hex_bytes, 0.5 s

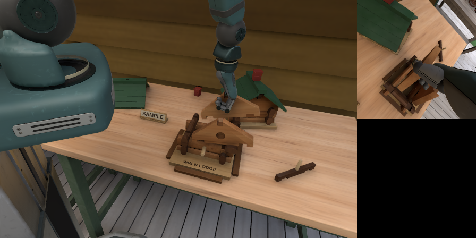R 110 370 621, -58 80 17, 77 60 -22, 0, tips 57 88 72, 22 57 85, 5 58 90. Base. Camera 1375, 1 57 82, 100 -2 0

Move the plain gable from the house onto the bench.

9445A88A1800800800FFF800800800800800800800800800800800800
